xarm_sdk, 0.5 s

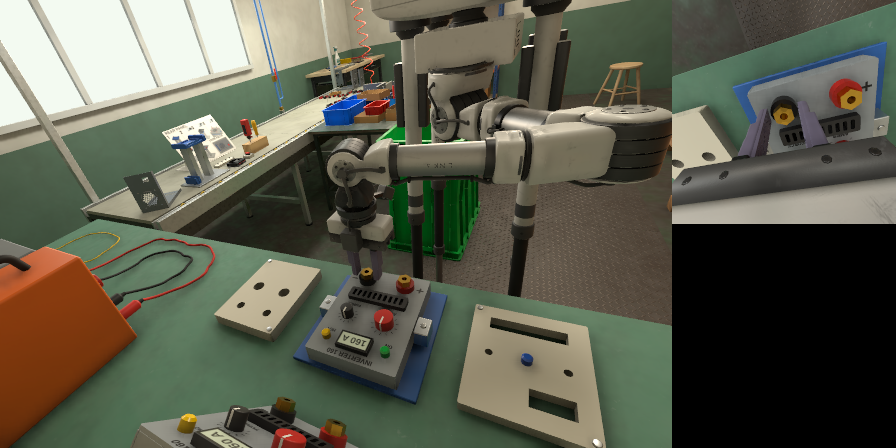R 607 -92 66, 0 0 -100, 1 100 0, 35. Camera 1027 160 468, -70 -51 -50, -49 85 -17
arm.set_servo_cartesian([606.8, -91.9, 66.0, -179.9, -0.1, 179.5])
arm.set_gripper_position(272)

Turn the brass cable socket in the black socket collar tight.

arm.set_servo_cartesian([605.1, -92.1, 98.5, -179.8, -0.1, 179.4])
